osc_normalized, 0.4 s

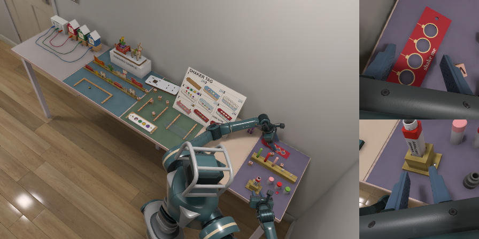R 378 -92 75, 43 70 -57, 85 -53 0, 30. L 700 149 38, 40 -46 -79, -75 -66 0, 70. Base. Camera -398 -494 1518, 32 54 -77, 90 -43 8

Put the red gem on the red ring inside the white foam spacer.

[0.000, 0.000, 0.000, 0.000, 0.000, 0.000, 0.45, 0.027, -0.026, -0.098, 0.000, 0.000, 0.000, -0.26, 0.000, 0.000, 0.000]
